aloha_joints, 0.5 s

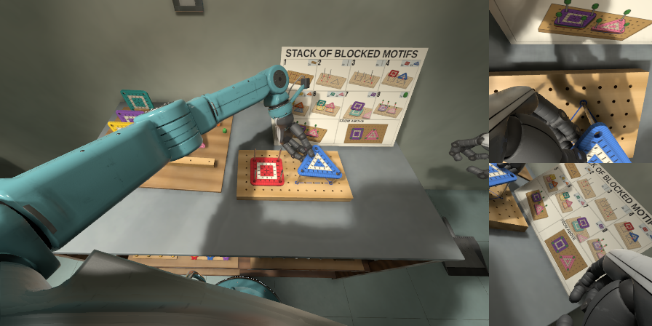R joints 79 71 -75 70 123 -56 -60, 556 -452 121, 8 9 -99, 71 69 12, 9, tips 18 30 107, 18 64 107, 7 43 74. L joints 78 -2 -65 40 95 -88 93, 520 -80 96, -54 -80 -26, -11 -24 97, 0, tips 14 -40 124, 24 -54 126, 6 -55 125. Torso joints 257. Base. Head 14 55. Camera 158 17 521, 56 14 -82, 24 -97 0
[1.353, -0.027, -1.134, 0.692, 1.654, -1.535, 1.619, 0.00, 0.014, -0.040, 0.124, 0.024, -0.054, 0.126, 0.006, -0.055, 0.125, 1.381, 1.234, -1.318, 1.216, 2.146, -0.971, -1.044, 0.10, 0.018, 0.030, 0.107, 0.018, 0.064, 0.107, 0.007, 0.043, 0.074, 0.257, 0.000, 0.000, 0.000, 0.244, 0.960]

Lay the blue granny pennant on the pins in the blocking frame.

[1.347, -0.045, -1.134, 0.642, 1.646, -1.529, 1.582, 0.00, 0.016, -0.059, 0.116, 0.022, -0.044, 0.122, 0.005, -0.046, 0.120, 1.380, 1.234, -1.318, 1.215, 2.146, -0.970, -1.045, 0.10, 0.018, 0.029, 0.107, 0.018, 0.064, 0.107, 0.007, 0.044, 0.073, 0.258, 0.000, 0.000, 0.000, 0.243, 0.960]
